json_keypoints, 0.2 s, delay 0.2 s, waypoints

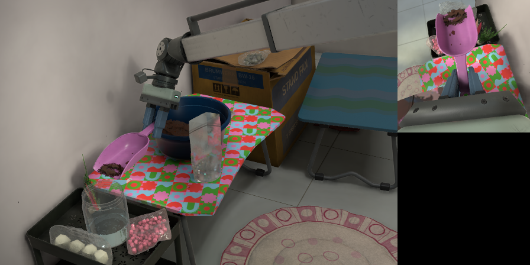R 893 -458 414, 17 53 -83, 95 -30 0, 25. Camera 433 659 1120, 24 -82 -51, -97 -25 -6
{"arm": {"points": [873.6, -521.2, 514.2, 872.1, -451.0, 414.4, 914.7, -464.4, 414.3]}}

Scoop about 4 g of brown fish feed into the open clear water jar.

{"arm": {"points": [888.0, -465.8, 558.7, 890.4, -423.7, 445.9, 910.8, -430.1, 445.9]}}
